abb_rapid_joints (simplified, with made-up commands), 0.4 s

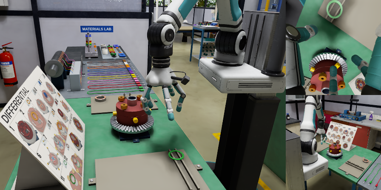R joints -41 24 108 6 49 49, 433 346 168, -5 5 -100, 98 -21 -6, 90, tips 0 -59 147, 113 -37 129, 29 41 147, -29 40 147, -112 -36 129. Torso joints 693. Base. Camera 565 1079 513, -8 -92 -37, -100 8 2
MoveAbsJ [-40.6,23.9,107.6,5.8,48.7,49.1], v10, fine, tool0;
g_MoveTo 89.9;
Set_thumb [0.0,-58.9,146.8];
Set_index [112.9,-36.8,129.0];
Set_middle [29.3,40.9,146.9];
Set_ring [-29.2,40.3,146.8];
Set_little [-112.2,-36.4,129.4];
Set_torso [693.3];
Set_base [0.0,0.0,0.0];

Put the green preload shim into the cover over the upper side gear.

MoveAbsJ [-49.7,31.9,106.7,2.9,40.9,46.4], v300, fine, tool0;
g_MoveTo 67.8;
Set_thumb [0.0,-43.0,146.8];
Set_index [112.3,-36.9,129.2];
Set_middle [23.4,32.1,146.9];
Set_ring [-23.6,32.4,146.8];
Set_little [-112.5,-37.1,129.5];
Set_base [-0.1,0.2,0.0];
